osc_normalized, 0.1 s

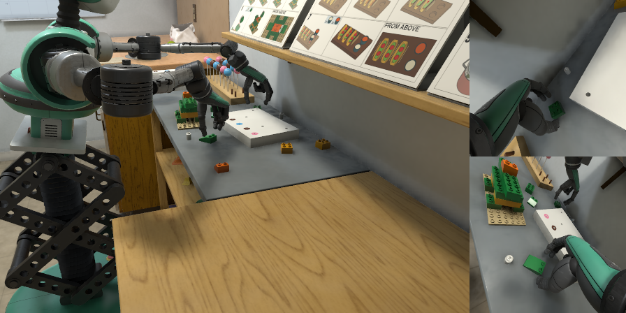R 447 -136 863, 0 0 -100, 79 62 0, 52, tips 15 13 124, 23 80 125, 7 80 125, -10 40 66, -22 39 60. L 696 108 864, 0 -1 -100, -93 36 0, 52, tips 15 -13 125, 24 -81 126, 6 -80 126, -10 -40 66, -21 -39 59. Base. Camera 162 -1233 1267, 29 87 -40, 95 -32 -1

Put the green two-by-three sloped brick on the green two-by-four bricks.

[-0.005, 0.007, -0.040, 0.000, 0.000, -0.014, 0.11, 0.000, 0.000, 0.000, 0.000, 0.000, 0.000, 0.000, 0.000, 0.000, 0.000, 0.000, 0.000, 0.000, 0.000, 0.000, 0.000, 0.000, 0.000, 0.000, 0.000, 0.000, -0.09, 0.000, 0.000, 0.000, 0.000, 0.000, 0.000, 0.000, 0.000, 0.000, 0.000, 0.000, 0.000, 0.000, 0.000, 0.000, 0.000, 0.000, 0.000]
